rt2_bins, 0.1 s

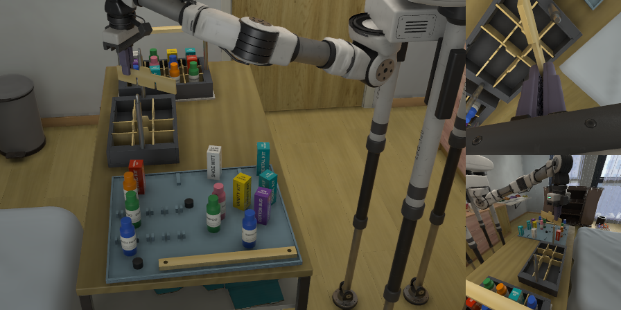R 855 -77 270, 0 0 -100, 55 83 0, 3. Base. Camera 747 1297 959, -10 -81 -58, -99 12 0

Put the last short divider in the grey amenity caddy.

0 131 113 118 128 129 143 255 128 128 128
